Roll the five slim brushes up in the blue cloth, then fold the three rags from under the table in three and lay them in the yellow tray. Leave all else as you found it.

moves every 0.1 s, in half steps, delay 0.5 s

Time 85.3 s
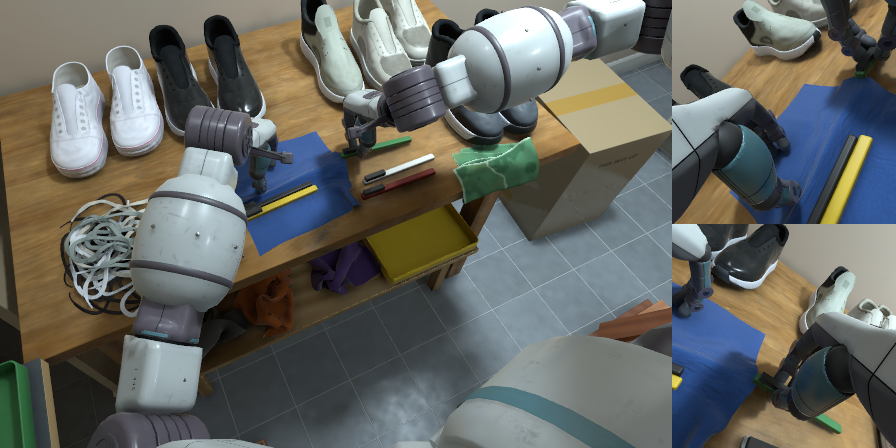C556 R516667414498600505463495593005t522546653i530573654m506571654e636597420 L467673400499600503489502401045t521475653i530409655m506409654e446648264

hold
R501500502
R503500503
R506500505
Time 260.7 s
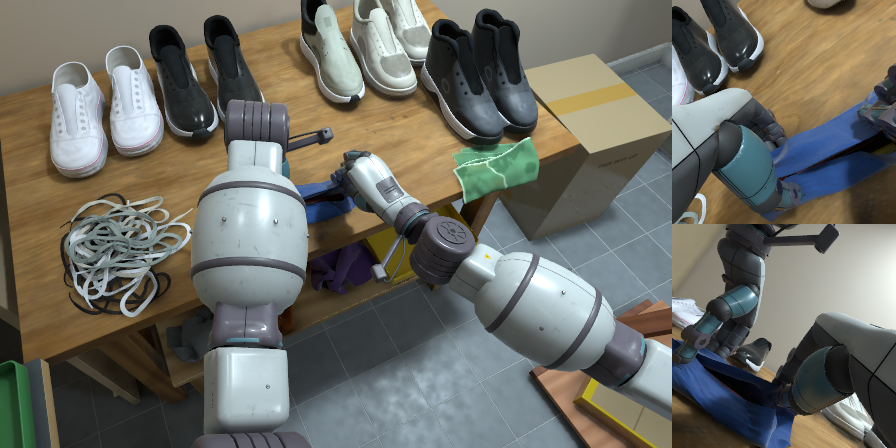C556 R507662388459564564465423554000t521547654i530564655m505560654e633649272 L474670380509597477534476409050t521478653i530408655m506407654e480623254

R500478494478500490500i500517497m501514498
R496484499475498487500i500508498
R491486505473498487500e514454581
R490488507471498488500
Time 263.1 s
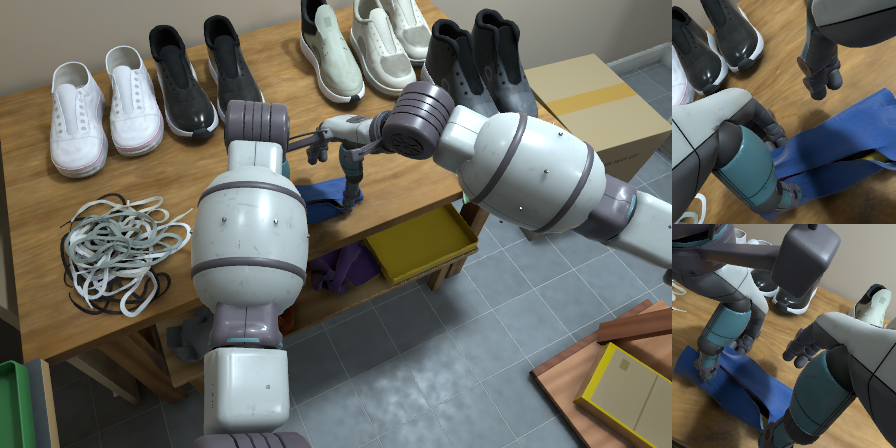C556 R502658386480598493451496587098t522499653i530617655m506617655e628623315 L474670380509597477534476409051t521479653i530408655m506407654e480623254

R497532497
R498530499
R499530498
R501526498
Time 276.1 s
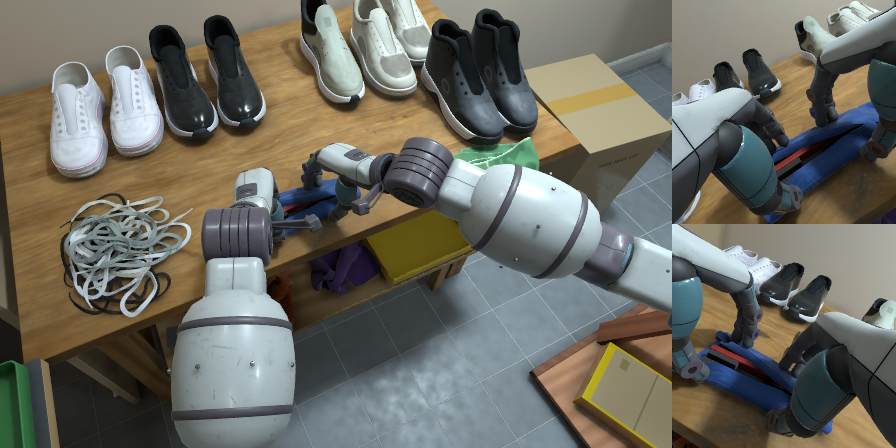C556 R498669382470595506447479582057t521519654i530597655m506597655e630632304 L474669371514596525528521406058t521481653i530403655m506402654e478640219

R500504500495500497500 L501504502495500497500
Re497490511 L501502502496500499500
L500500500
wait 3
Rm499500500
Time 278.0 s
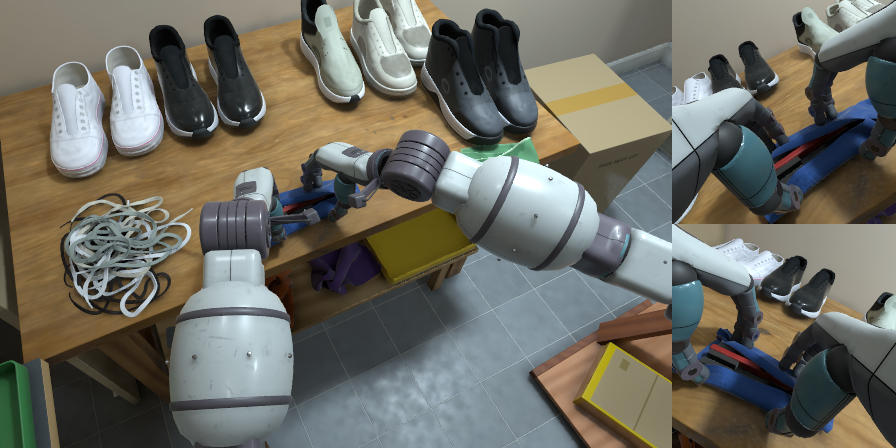C556 R497670382472596501447483583058t521519654i530597655m505598654e629630307 L474670371515597520528515405058t521481653i530403655m506402654e477639222

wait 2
Rm499500501
hold
L501502502
L501504502498500499500
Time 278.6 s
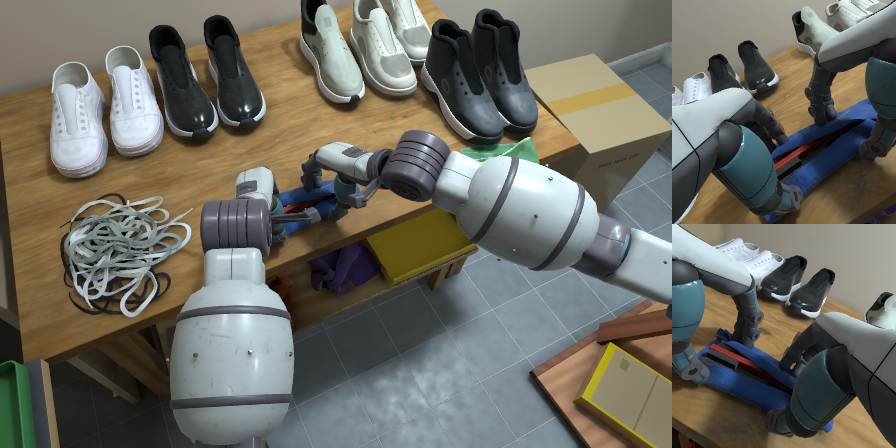C556 R497670382472596501447483583058t521519654i530597655m506597654e629630307 L474670371515597520528515405058t521481653i530403655m506403655e477639222

L501506502
L498506501498500499500
Lm500499500
hold
L501504502
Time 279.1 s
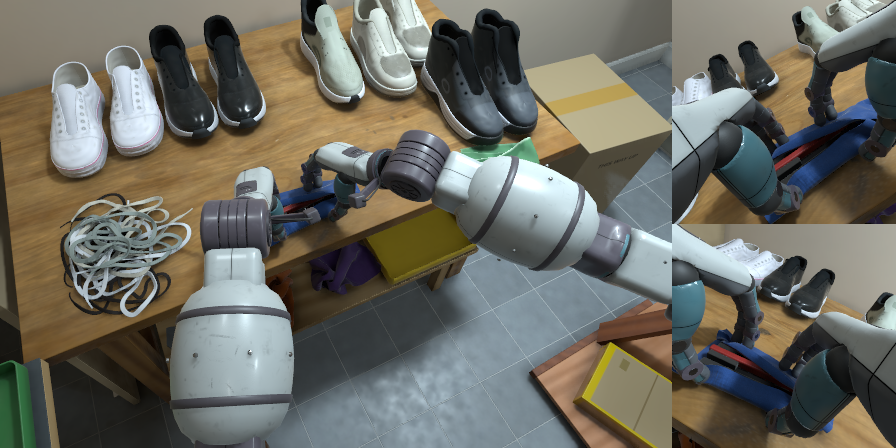C556 R497670382472596501447483583058t521519654i530597655m506597655e629630307 L474670371515597520528515405058t521481653i530403655m506403655e477639222

R500502500t500503500i500497500m500497500 L501502502t500498500i500503500m500502500
R500494500t500507500i500494500m500494500 L500492500t500494500i500506500m500506500
R501482502t500510500i500491500m500490500 L500478500t500491500i500509500m500509500
R501468502t500511500i500490500m500489500 L499464502t500489500i500511500m500511500e485490506
R499458504502500499500t500503499i500498500m500499500 L497456505t500491500i500506500m500505500
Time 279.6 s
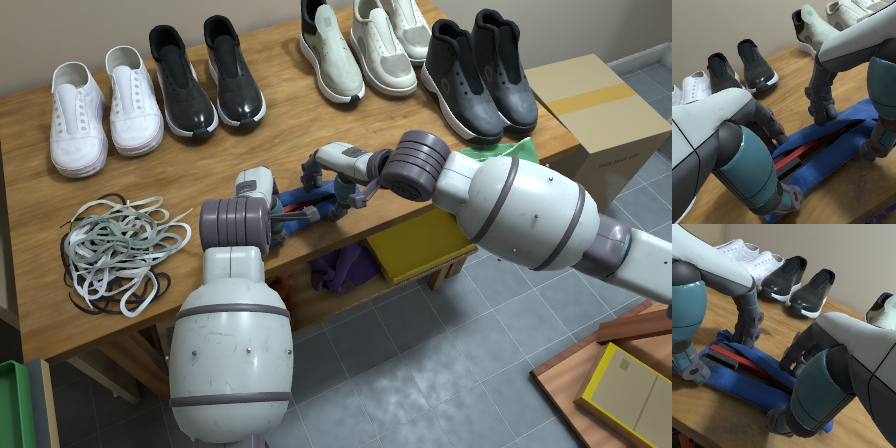C556 R497670382472596501447483583058t521519654i530597655m506597655e629630307 L474670371516597519528514405058t521481653i530403655m506403654e477639223

R499464511504500501500i500499500m500499500 L493462511505500503500t500497500i500505500m500505500
R498472521509502502500t500502500i500497500m500497500 L489474520509500508500t500498500
R497486530513502502500t500504499i500496499m500497499 L484488530511500509500t500498499i500505499m500502500
R494494537518502503500t500499500i500499500m500499500 L482494537516498510500t500501500i500501500
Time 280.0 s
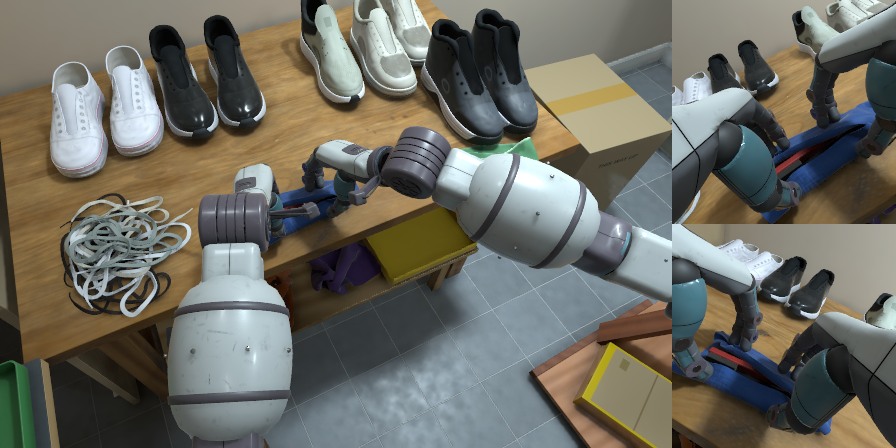C556 R497666382472596501447484583039t521528654i530588655m506588655e630629308 L474666371516597519528514405040t521473653i530412655m506412654e476638223

R495500539520502503500t500501500i500499500m500499500 L477500536516498512500t500500501i500499500
R496504537518502503500t500503500i500498500 L481504533516498512500
R498514528513502502500t500499500i500499500m500499500 L483516526513498509500t500499500i500499500
R499526517509500502500t500499500 L491528517508500506500
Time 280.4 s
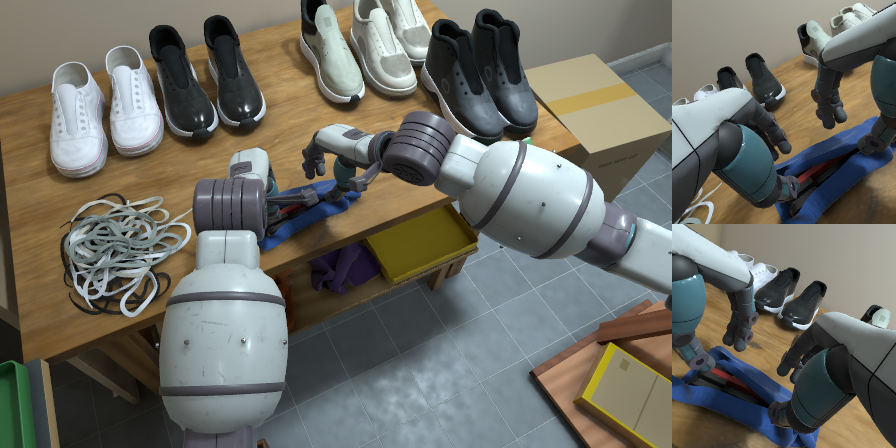C556 R497660385472596506448480583035t521530653i530585655m506585655e629628309 L472660374513597523528519406032t521469653i530417655m506416654e475637225

R498526509t500500501m500499500 L496530507505500503500
R499518504t500502500 L499520502
hold
hold
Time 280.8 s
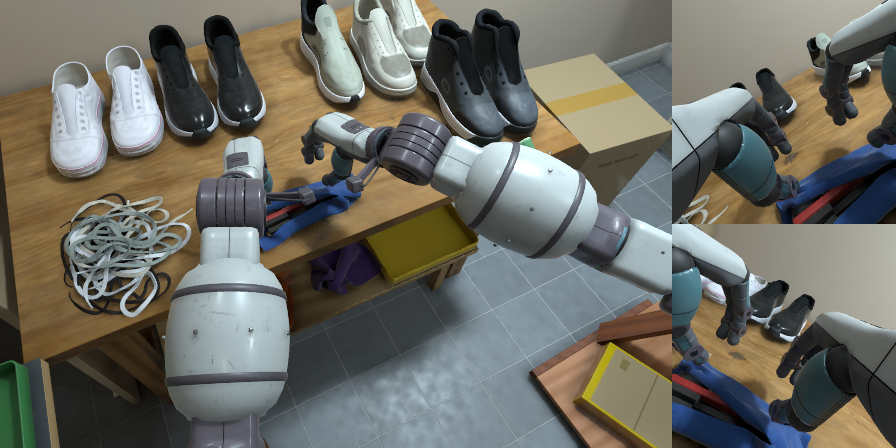C556 R496660394470594518449468580031t521533653i530583654m506584655e628629309 L467660383505594534527531409031t521468654i530417655m506417654e476637227

L500500500
hold
R500502500
hold
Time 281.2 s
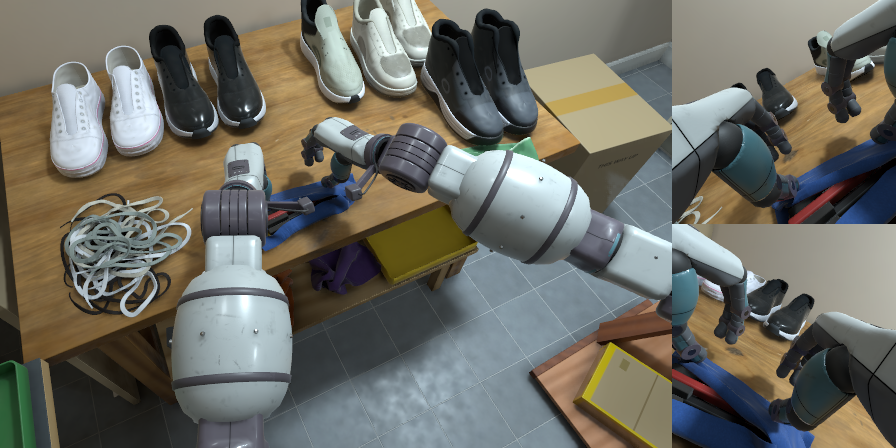C556 R496665396470593521449466579030t521533653i530584655m506583654e627630307 L466666384504593536527534410031t521468653i530417655m506417654e478638227

R500502500 L500502500
R500504500 L500506500
R500506500
hold
hold
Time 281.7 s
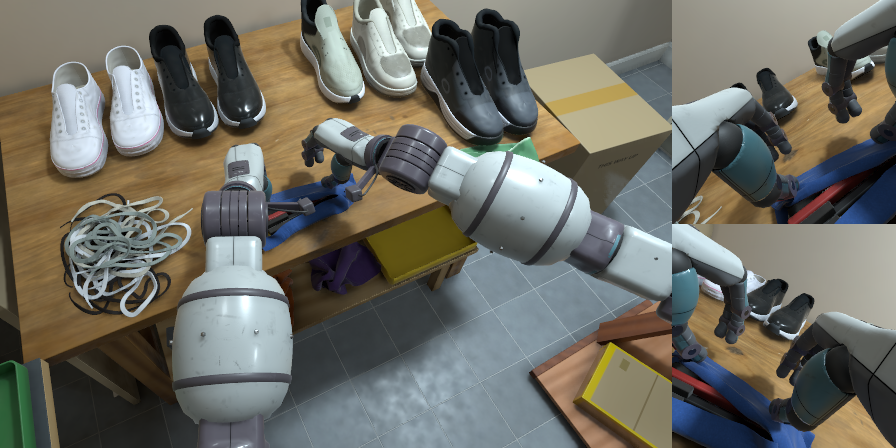C556 R496665396470593521449466579030t521533653i530584655m506583654e627630307 L466666384504593536527534410031t521468653i530417655m506417654e478638227

R500504500t500499500 L500504500
R500506500 L500506500
Rt500498501
L500502500
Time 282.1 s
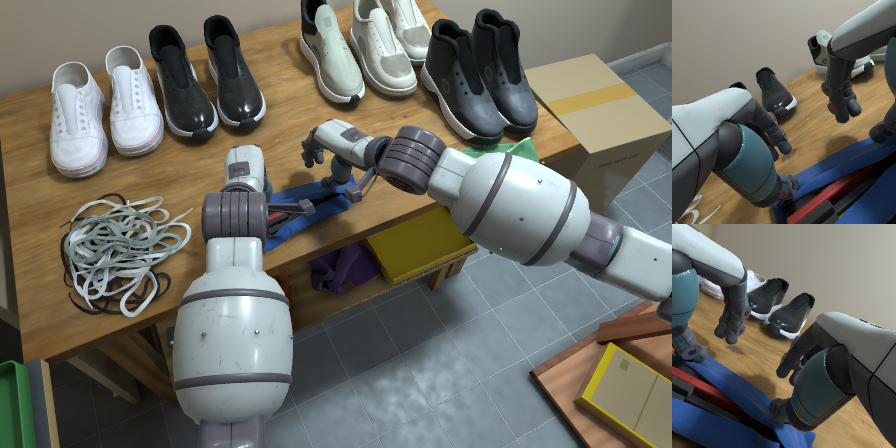C556 R496665396470593521449466579029t521534653i530584655m506583654e626630307 L466666384504593536527534410031t521468653i530417655m506417654e478638227

hold
hold
hold
hold
R500504500t500500499 L500504500
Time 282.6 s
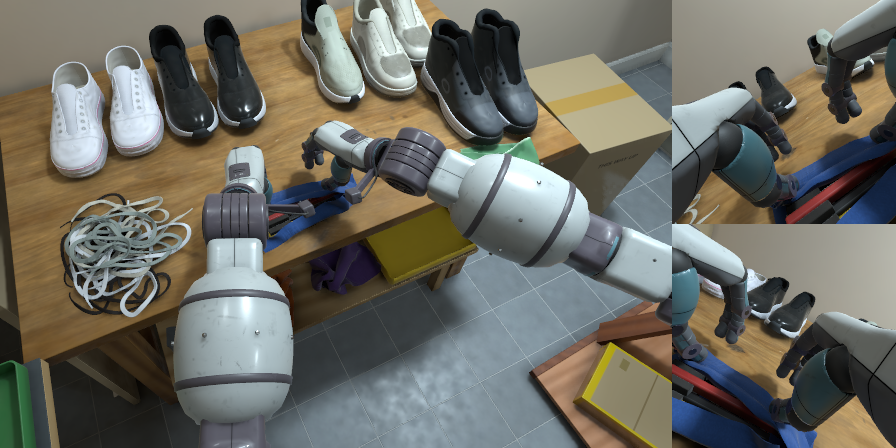C556 R496666396470593521449466579030t521533653i530584655m506583654e626630307 L466667384504593536527534410030t521468653i530417655m506417654e478638227

R500506500 L500506500
Rt500500499
R500502500
hold
Rt500500501
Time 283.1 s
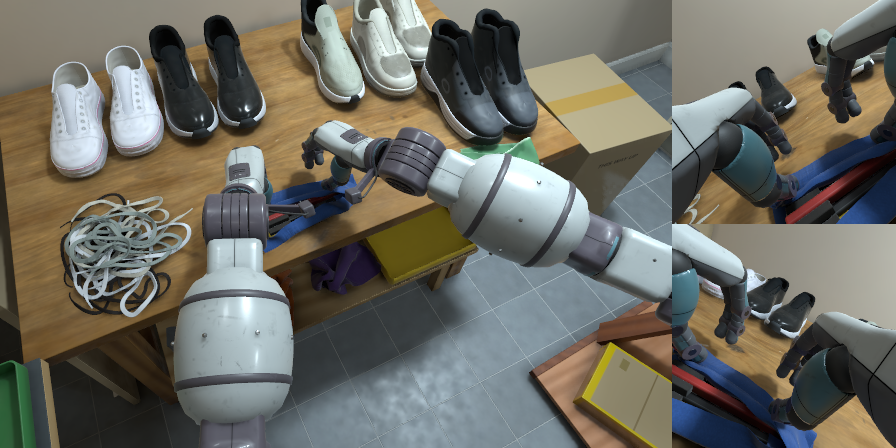C556 R496666396470593521449466579031t521532654i530584655m506583654e626630307 L466667384504593536527534410030t521468653i530417655m506417654e478638227

hold
hold
R500504500 L500506500
R500506500t500499500 L500508500
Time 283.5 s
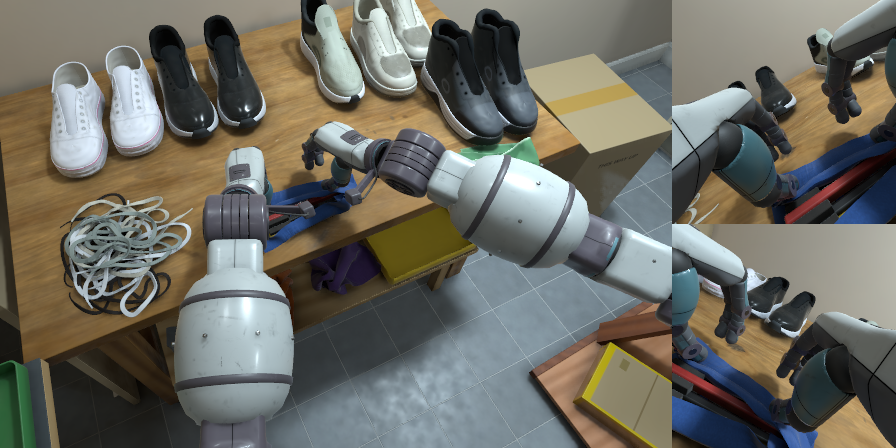C556 R496667396470593521449466579030t521533653i530584655m506583654e626630306 L466668384504593536527534410030t521467653i530417655m506417654e479638227

Rt500498500
R501506502 Lt500502501
R499506502 Lt500503501
Rt499497501
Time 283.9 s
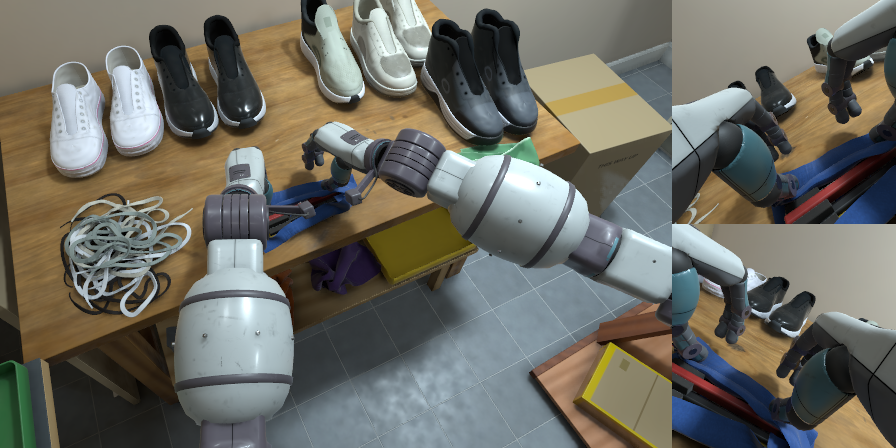C556 R496667396470593521449466579029t522534653i530584655m506583654e626630306 L466668384504593536527534410030t521467653i530417655m506417654e478638227

Rt499496501 Lt500504501
Lt500505501
hold
Rt499496500 Lt500505501
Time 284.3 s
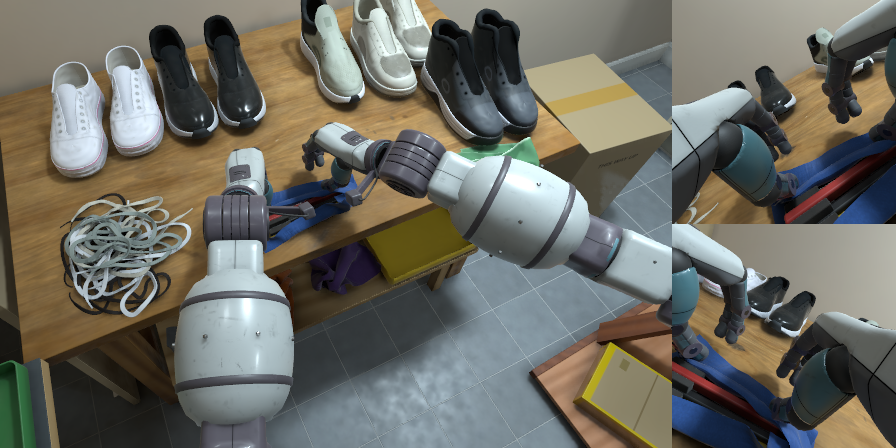C556 R496667396470593521449466579029t522534653i530584655m506583654e626630306 L466668384504593536527534410028t521465653i530417655m506417654e479638227

hold
Rt499495500 Lt500505501
Lt500506501
Rt499496501
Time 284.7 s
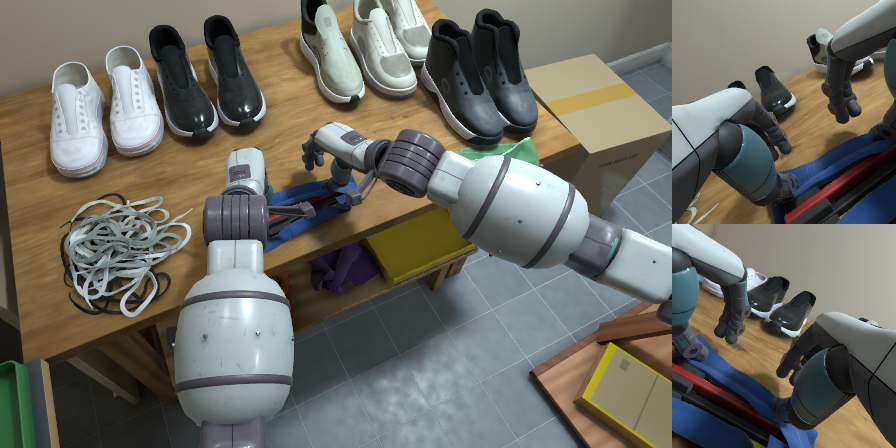C556 R496667396470593520449466579029t522534653i530584655m506583654e626630306 L467668384504593536527534410029t521466653i530417655m506417654e479638227

hold
hold
hold
hold
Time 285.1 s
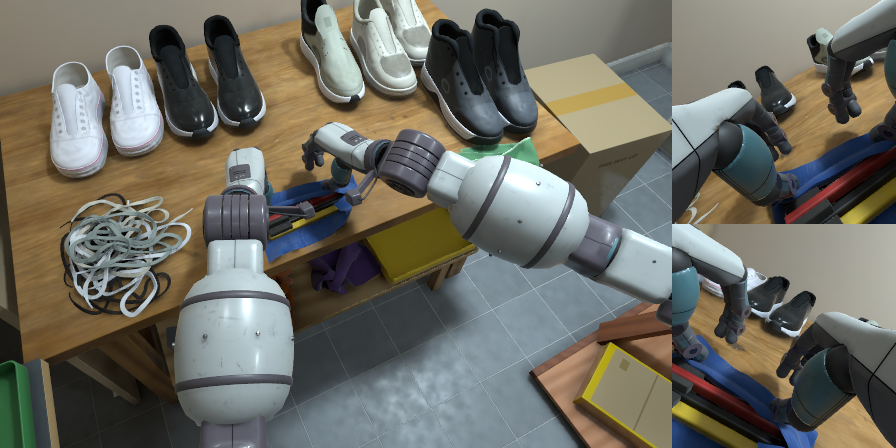C556 R496667396470593520449466579030t521533653i530584655m506583654e626630306 L466668384504593536527534410029t521466653i530417655m506417654e479638227

hold
hold
hold
hold
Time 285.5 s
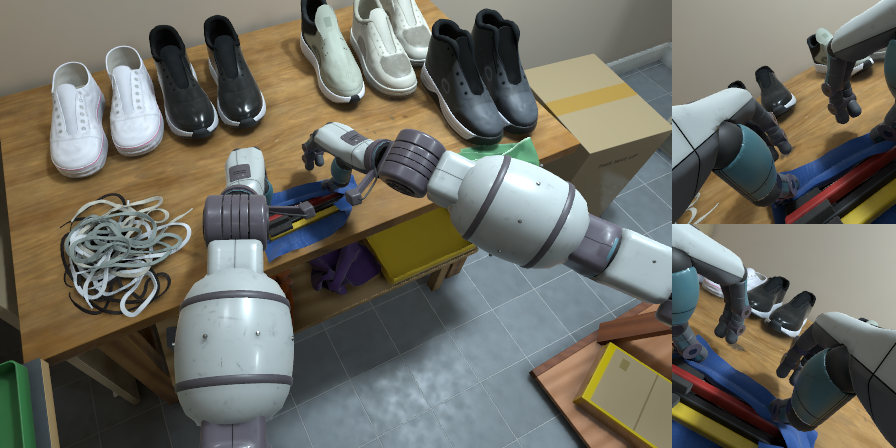C556 R496667396470593520449466579030t521533653i530584655m506583654e626630306 L467668384504593536527534410030t522467653i530417655m506417654e478638227

hold
hold
Lt499505500
L499508502
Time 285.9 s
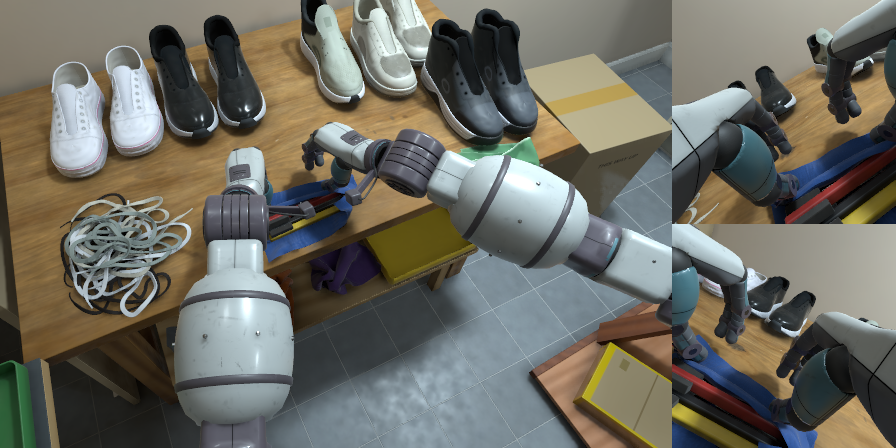C556 R496667396470593521449466579030t521533653i530584655m506583654e626630306 L466668384504593536527534410030t522467653i530417655m506417654e478638227

R497506505 L497510505
R497508509 L497510509
R494510514e493494506 L493512512t499504501
R491510517e490494509 L493514517
R489510520t500498501e488494508 L491518517
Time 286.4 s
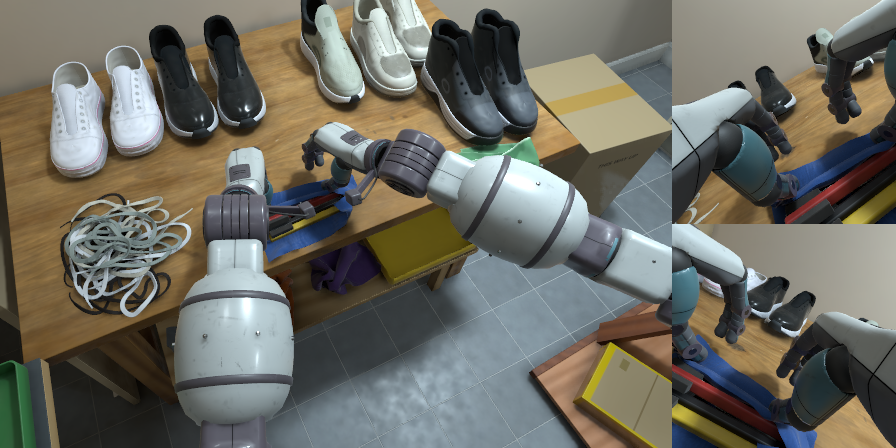C556 R496667396470593521449466579031t521532653i530584655m506583654e626630306 L466668384504593536527534410031t522468653i530417655m506417654e478638227

R491514517t500499501e487496506 L491522517t499503501
R489516520e487496504 L491524517t499503501
R489518520t500499500e484496503 L491528517
R487522520e484498503 L491530519
